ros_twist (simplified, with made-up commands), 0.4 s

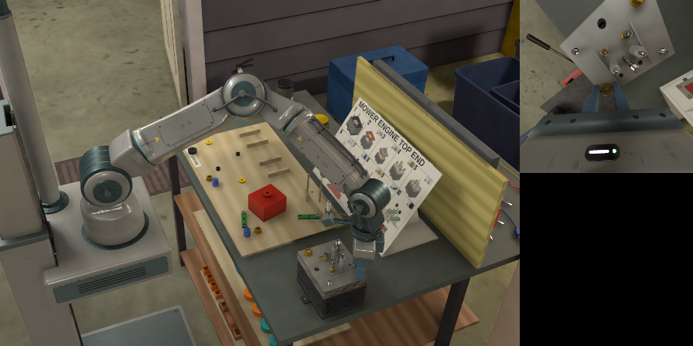R 571 -330 834, 0 -1 -100, 50 86 -1, 24. Base. Camera -27 -1170 1926, 29 72 -62, 93 -38 0

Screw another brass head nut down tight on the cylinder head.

twist: {linear: {x: -0.001, y: 0.002, z: 0.041}, angular: {x: 0.00, y: 0.00, z: 0.00}}
gripper: {position: 0.024}
cmd_vel: {linear: {x: 0.000, y: 0.000}, angular: {z: 0.000}}
